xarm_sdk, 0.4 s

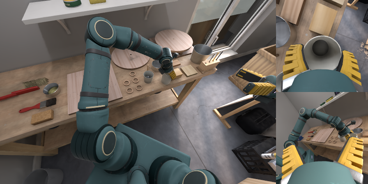R 445 -211 366, 10 99 -7, 93 -12 -34, 87. L 629 42 103, 35 -24 -91, -55 -83 0, 72. Camera 74 28 656, 49 22 -84, 41 -91 0
right.set_servo_cartesian([445.4, -211.2, 365.8, -101.7, -69.8, 5.3])
right.set_gripper_position(848)
left.set_servo_cartesian([628.7, 41.6, 102.7, 179.9, -25.1, -33.4])
left.set_gripper_position(705)

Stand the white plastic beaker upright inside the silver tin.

right.set_servo_cartesian([445.1, -211.3, 366.0, -101.7, -69.8, 5.3])
left.set_servo_cartesian([645.4, 57.2, 166.7, 179.9, -25.1, -31.9])
left.set_gripper_position(434)
